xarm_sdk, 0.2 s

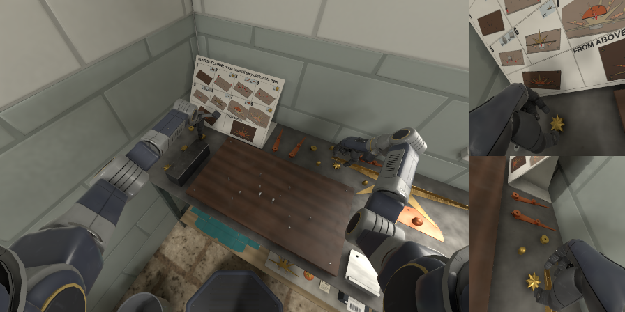R 566 -430 54, 0 0 -100, 88 48 0, 22, tips 15 21 124, 15 73 126, 6 43 75, -10 41 66, -21 39 59. L 730 150 49, 0 1 -100, -100 1 0, 21, tips 15 -22 125, 15 -72 126, 6 -44 74, -10 -40 66, -21 -39 59. Base. Head 0 53. Camera 109 -1 681, 60 0 -80, 0 -100 0
right.set_servo_cartesian([566.2, -429.7, 54.3, -180.0, -0.2, 118.9])
right.set_gripper_position(197)
right.move_thumb(15.2, 20.8, 124.1)
right.move_index(15.1, 72.7, 125.6)
right.move_middle(6.4, 43.5, 74.5)
right.move_ring(-9.7, 40.5, 65.7)
right.move_little(-21.2, 38.6, 59.2)
left.set_servo_cartesian([730.5, 149.7, 49.4, 179.8, 0.3, -90.3])
left.set_gripper_position(186)
left.move_thumb(15.1, -22.0, 124.7)
left.move_index(15.1, -71.9, 125.6)
left.move_middle(6.1, -44.1, 74.1)
left.move_ring(-9.8, -40.2, 66.4)
left.move_little(-21.1, -38.6, 59.4)
base.move(0.0, 0.0, 0.0)
head.move(0.0, 52.7)

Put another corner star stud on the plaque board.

right.set_servo_cartesian([563.6, -428.7, 34.1, -179.9, -0.2, 118.0])
right.set_gripper_position(195)
right.move_thumb(15.4, 20.9, 124.1)
right.move_index(14.8, 72.7, 125.0)
right.move_middle(6.4, 43.5, 74.7)
right.move_ring(-9.8, 40.8, 65.1)
right.move_little(-21.0, 38.6, 59.4)
left.set_servo_cartesian([732.1, 151.8, 32.6, 179.9, 0.4, -96.8])
left.set_gripper_position(189)
left.move_thumb(15.0, -22.3, 124.2)
left.move_index(14.8, -72.2, 125.6)
left.move_middle(6.1, -44.1, 74.2)
left.move_ring(-9.9, -40.4, 66.5)
left.move_little(-20.9, -38.5, 59.4)
base.move(-0.1, 0.0, 0.0)
